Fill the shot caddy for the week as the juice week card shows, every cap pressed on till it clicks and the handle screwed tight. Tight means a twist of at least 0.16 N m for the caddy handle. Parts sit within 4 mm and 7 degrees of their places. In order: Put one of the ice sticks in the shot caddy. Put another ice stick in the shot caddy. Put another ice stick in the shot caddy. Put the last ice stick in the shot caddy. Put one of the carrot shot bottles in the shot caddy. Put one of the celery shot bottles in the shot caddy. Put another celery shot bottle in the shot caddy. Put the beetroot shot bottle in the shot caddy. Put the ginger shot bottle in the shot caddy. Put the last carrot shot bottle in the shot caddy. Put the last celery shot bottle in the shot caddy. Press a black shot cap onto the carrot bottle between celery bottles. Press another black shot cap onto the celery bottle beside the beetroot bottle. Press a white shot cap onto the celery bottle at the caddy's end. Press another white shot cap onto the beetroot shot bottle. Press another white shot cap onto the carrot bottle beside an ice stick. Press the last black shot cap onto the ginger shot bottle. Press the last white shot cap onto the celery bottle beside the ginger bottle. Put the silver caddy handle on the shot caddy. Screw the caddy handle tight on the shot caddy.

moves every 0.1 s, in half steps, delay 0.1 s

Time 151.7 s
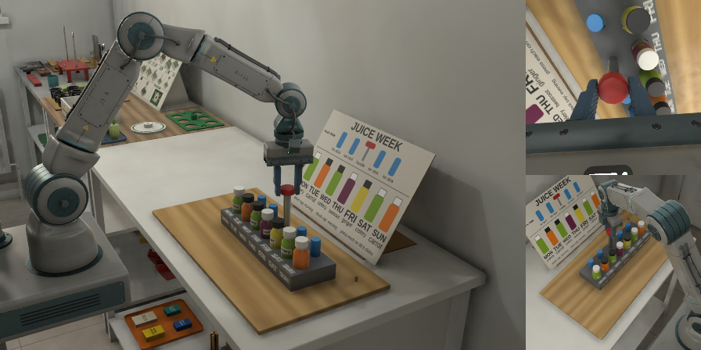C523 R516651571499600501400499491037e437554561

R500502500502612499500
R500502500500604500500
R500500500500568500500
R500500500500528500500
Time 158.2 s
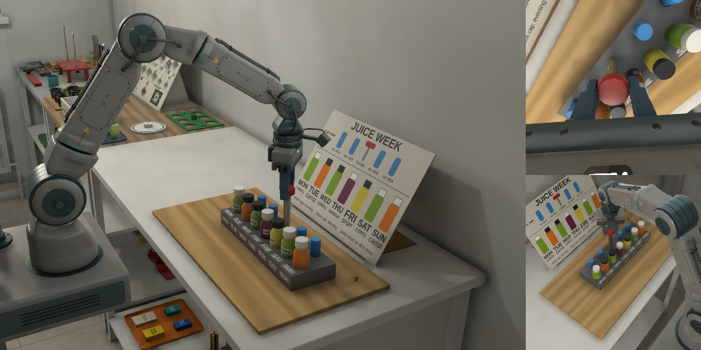C523 R516652571500600500451500413037e438553556

R503494501502618499500
R503494501502616499500
R502494499502616499500
R502494499502616499500
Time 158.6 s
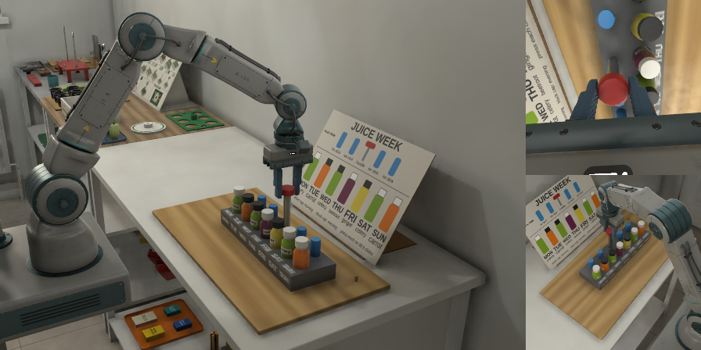C523 R516652571499600501405500467037e437554560

R502494499500616500500
R500494500500616500500
R500494500500610500500
R500494500500572500500
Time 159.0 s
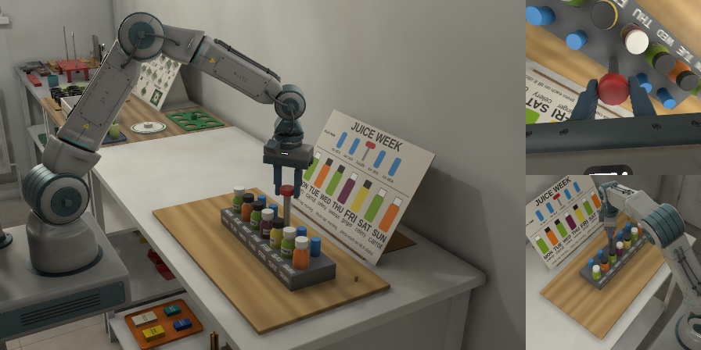C523 R517652571500600501417499556037e436556567

hold
hold
hold
R500494500500500500513
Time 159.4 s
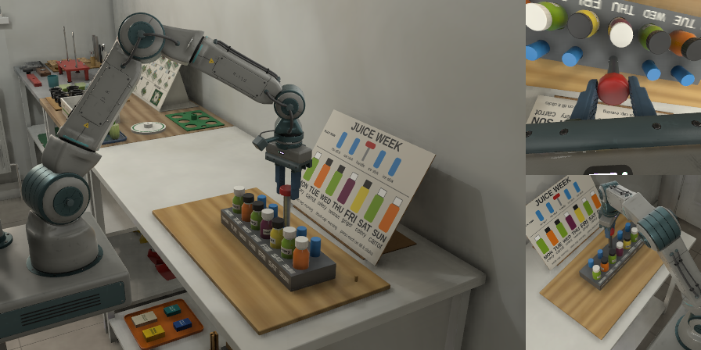C523 R517652571500600501431499573037e436556568

hold
hold
hold
R498502501500476500500
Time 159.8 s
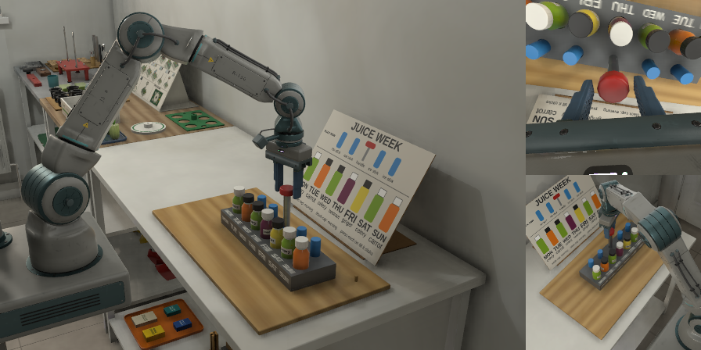C523 R517651571500600501431499573050e436556568

R498500501499432498500
R499500498499398498500
R499500498498384501500
R499500498498382501500
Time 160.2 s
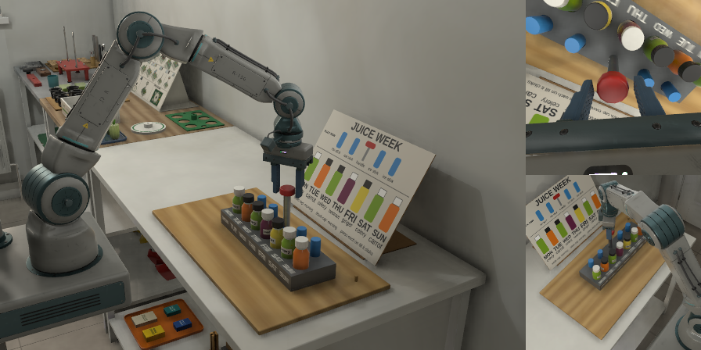C523 R517651571501600501404500530050e436554563

R500500500500384500500
R500500500499384498500
R502500499499384498500
R500500500498384501500
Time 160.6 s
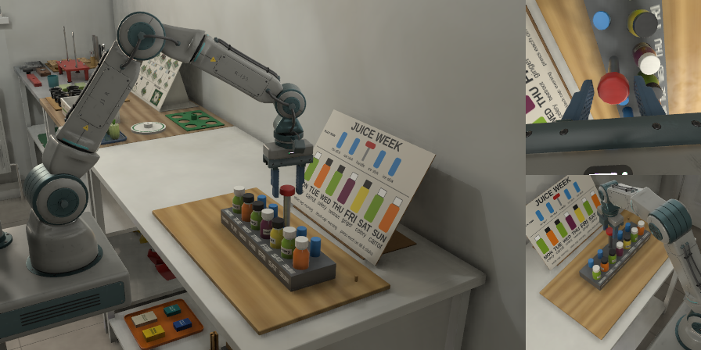C523 R517651571501600501414501449050e437553558

R500500500498384501500
R500500500500384500500
R500500500500384500500
R499500498498384501500
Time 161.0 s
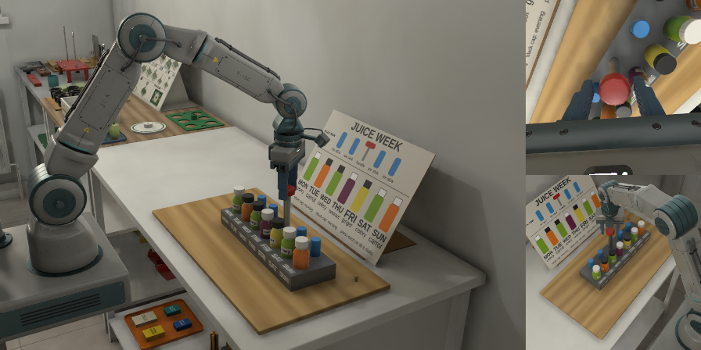C523 R517651571500600501479501402050e439553552

R500500500497382499500
R500500500500382500500
R500500500500384500500
R502500499498384501500
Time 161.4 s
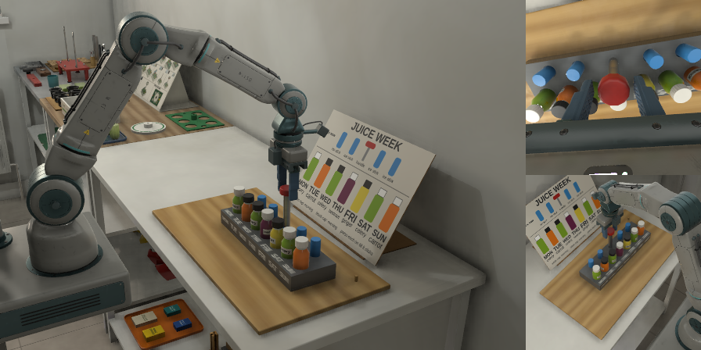C523 R516651571500600501550501413050e440553549

R500500500497384499500
R500500500500384500500
R499500498500384500500
R499502498498384501500
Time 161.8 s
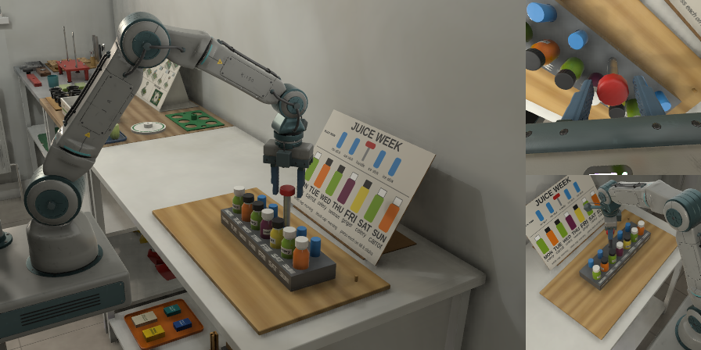C523 R517651571500600501597500478050e441553544

R500502500498384501500
R500500500498384501500
R502500499500384500500
R500500500500384500500
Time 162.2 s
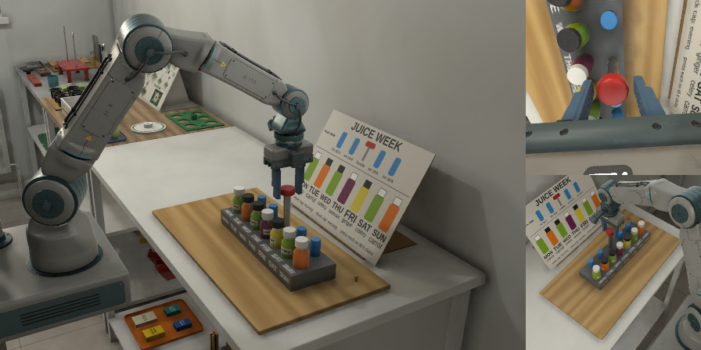C523 R517651571500600500582500557050e443554539

R500502500500384500500
R500500500498408501500
R500500500500452500500
R500500500
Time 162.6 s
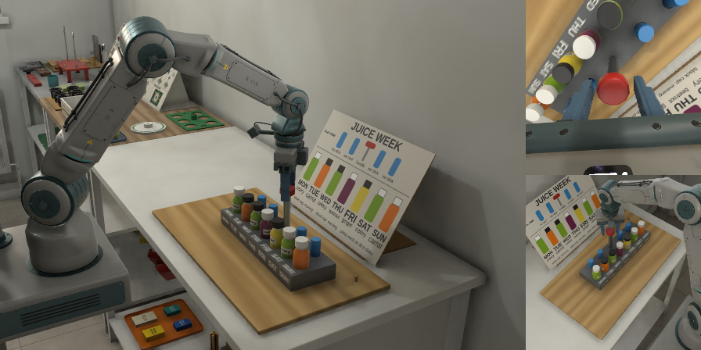C523 R517651571500600500515500599050e445555533

hold
hold
R500500500500500500483
hold
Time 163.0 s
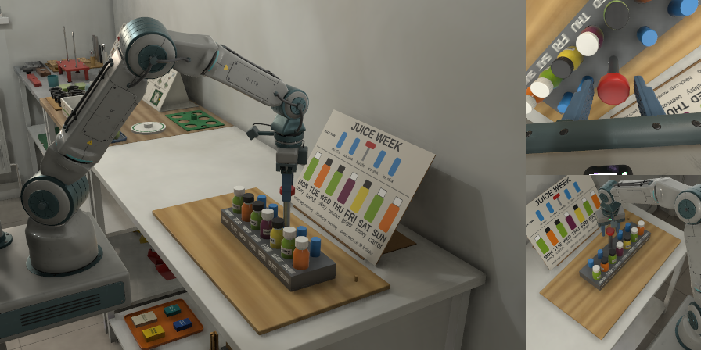C523 R517651571500600501514499599050e445555533

hold
hold
R500500500500526500500
R500498500500570500494
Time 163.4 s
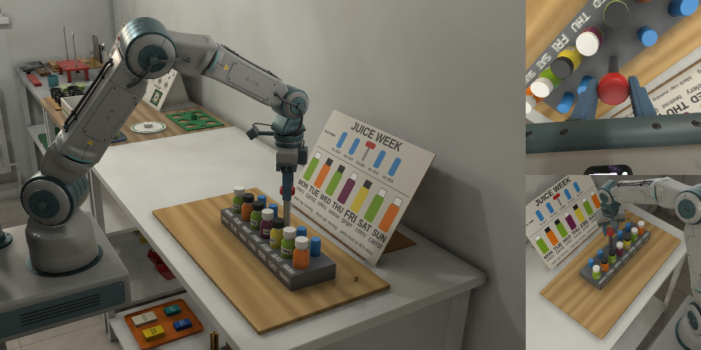C523 R517651571500600501513499599037e445555533

R500498500500602500500
R500498500502614499500
R500498500502616499500
R501498502502618499500
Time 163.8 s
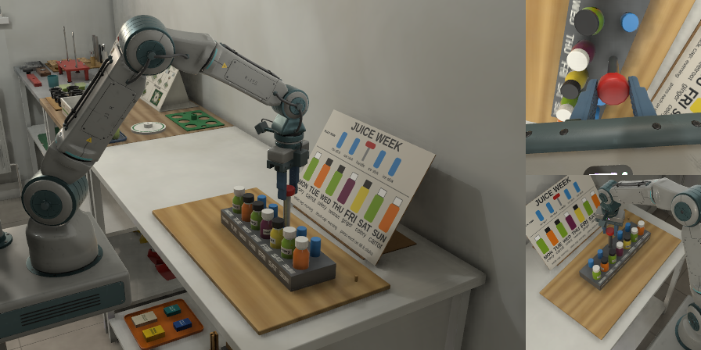C523 R517651571500600501568500573037e444554537

R501498502502618499500
R501496502501616497500
R501496502499616498500
R501496502502616499500
